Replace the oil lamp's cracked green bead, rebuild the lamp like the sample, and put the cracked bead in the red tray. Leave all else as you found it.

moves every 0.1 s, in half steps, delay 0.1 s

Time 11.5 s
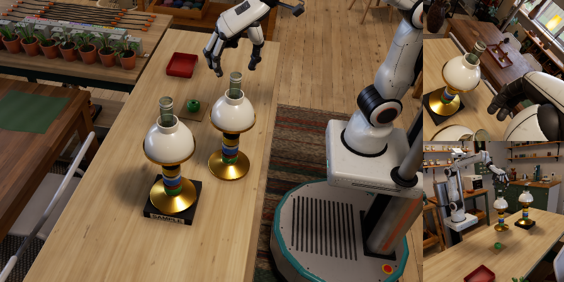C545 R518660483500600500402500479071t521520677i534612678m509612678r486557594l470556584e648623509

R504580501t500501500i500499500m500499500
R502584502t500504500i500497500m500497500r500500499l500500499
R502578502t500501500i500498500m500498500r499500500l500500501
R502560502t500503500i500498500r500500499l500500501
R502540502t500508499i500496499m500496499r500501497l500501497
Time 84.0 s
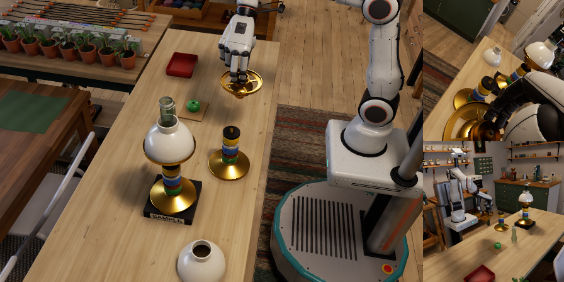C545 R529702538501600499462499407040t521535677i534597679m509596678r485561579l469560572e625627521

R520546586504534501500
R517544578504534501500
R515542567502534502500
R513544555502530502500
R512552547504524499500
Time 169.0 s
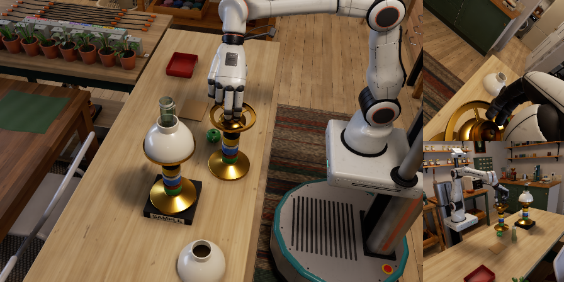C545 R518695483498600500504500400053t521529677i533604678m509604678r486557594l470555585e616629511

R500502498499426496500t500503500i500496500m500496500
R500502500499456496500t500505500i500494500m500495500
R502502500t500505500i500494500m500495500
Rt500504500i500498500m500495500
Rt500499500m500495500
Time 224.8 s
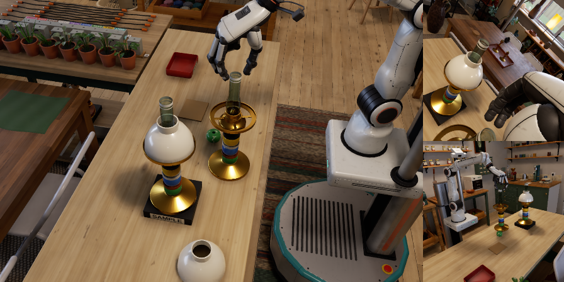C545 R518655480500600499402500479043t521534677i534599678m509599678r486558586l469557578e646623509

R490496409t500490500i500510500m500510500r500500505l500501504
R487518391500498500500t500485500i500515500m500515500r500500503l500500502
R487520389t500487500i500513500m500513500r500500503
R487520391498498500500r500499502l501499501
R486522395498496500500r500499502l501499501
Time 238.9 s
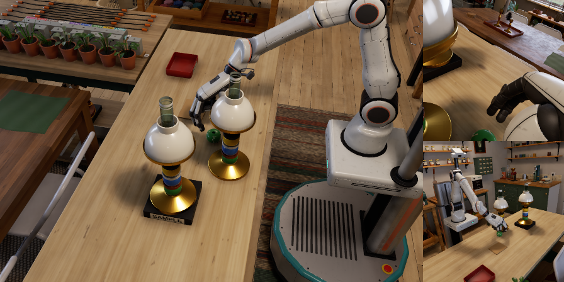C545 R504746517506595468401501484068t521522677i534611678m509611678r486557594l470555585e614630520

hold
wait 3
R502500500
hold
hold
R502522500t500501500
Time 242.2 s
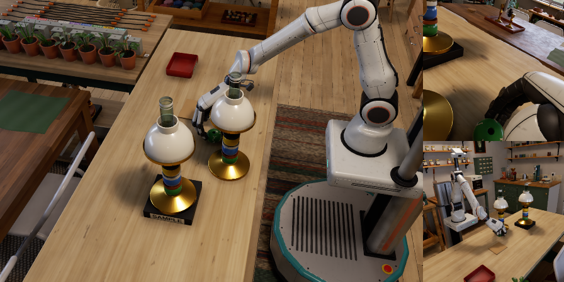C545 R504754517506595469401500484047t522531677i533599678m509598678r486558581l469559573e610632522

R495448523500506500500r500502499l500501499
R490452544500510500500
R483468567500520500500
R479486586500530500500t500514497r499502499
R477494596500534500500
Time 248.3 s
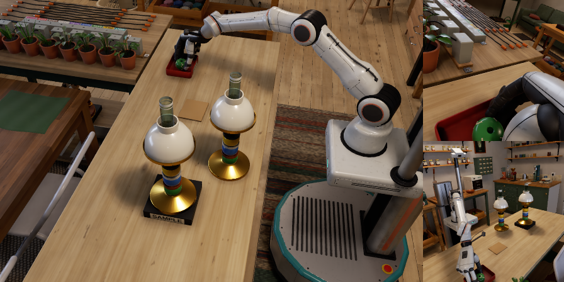C545 R468754634471595486458500591058t521526677i534604678m509605678r486561582l468560574e586666555

R500418500m500500501l501498505
R511406492t500495500i499506500m500503500r500501505
R530410480t500489500i500511501m500509500r500500503l500500502
R542418468t500488500i500512501m500511500r500500503
R555430460i500508500l500500502
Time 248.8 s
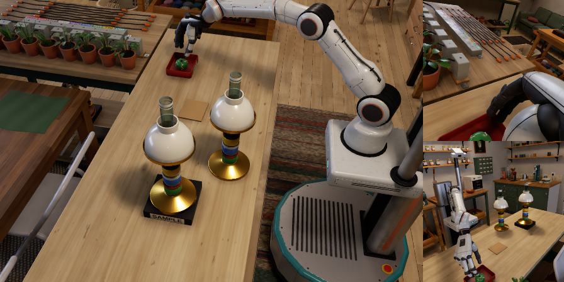C545 R472731631471595487458500591075t521519677i534615678m509615678r486558591l469556581e593654550

R553448461m500503500r500499502l501500502
R542464470
R526480480
Rl500499501
R504500497
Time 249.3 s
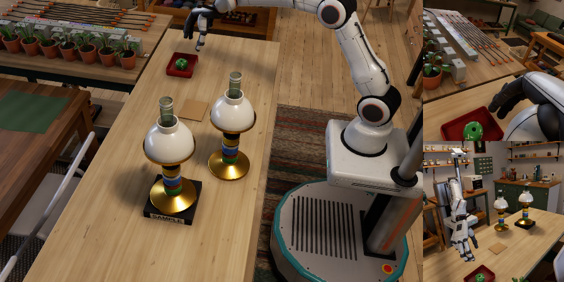C545 R482720624471595487458499591085t521513677i533620678m509620678r486557594l470556584e601644543

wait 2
Rl501500500
R502502498
hold
R504502497
hold
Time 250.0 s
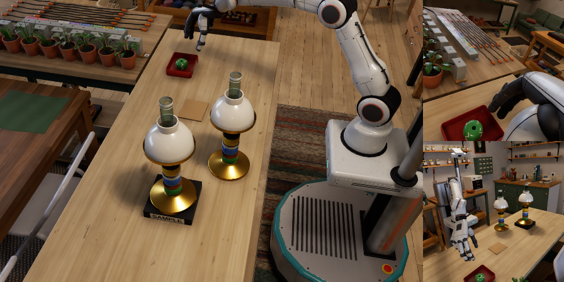C545 R483720624471595486458500591086t521513677i533620678m509620678r486557594l470555584e601644544

R502500500
hold
hold
hold
hold
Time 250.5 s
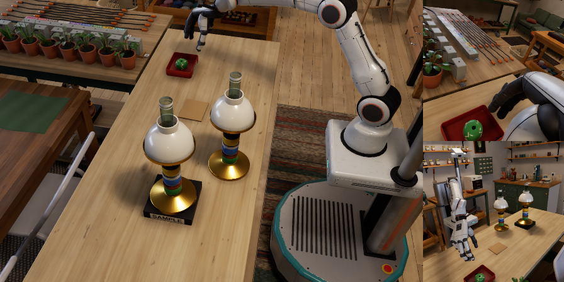C545 R483720624471595486458500591086t521513677i533620678m509620678r486557594l470555584e601644544

hold
hold
hold
hold
hold
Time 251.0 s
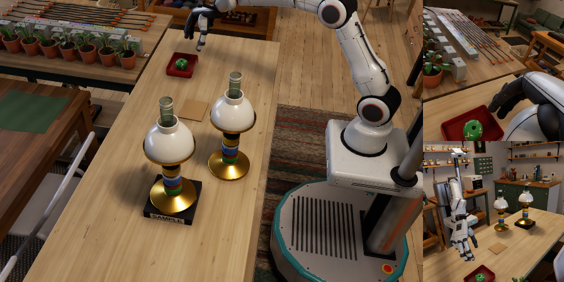C545 R483720624471595486458500591086t521513677i533620678m509620678r486557594l470555584e601644544

done
